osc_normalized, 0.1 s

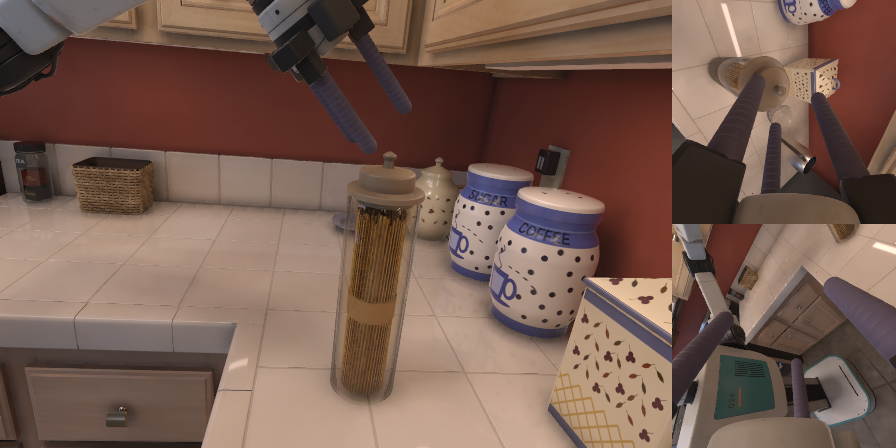R 433 -71 287, 1 94 -34, 100 -3 -5, 116. L 677 366 352, 65 9 -75, 75 10 66, 63. Camera 603 -97 402, 9 94 -34, 99 -6 8

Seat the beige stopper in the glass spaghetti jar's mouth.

[-0.003, -0.003, 0.001, 0.000, 0.000, 0.000, -1.00, -0.130, -0.024, 0.055, 0.000, 0.000, 0.000, -0.78]
